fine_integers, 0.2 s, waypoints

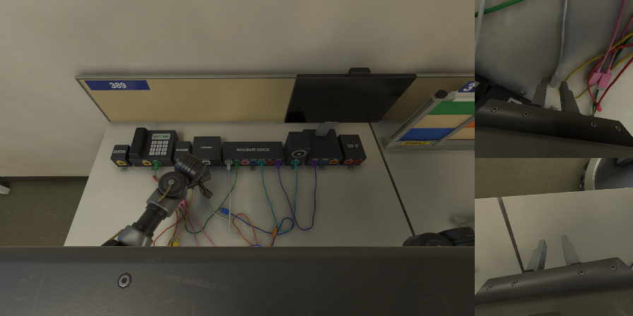R 195 -530 73, 0 0 -100, -17 99 0, 30. L 456 161 31, 15 8 -99, -45 89 1, 25. Base. Head 0 60. Camera 118 0 829, 50 0 -87, 0 -100 0
19498,-52987,7329,2708,-31257,25,3033,45617,16145,3081,-6939,28941,671,2464,0,0,0,6,10464

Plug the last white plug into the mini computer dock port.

19501,-53019,7404,2708,-31262,22,3033,45660,16307,1583,-7066,28913,683,2464,25,0,-7,5,10441
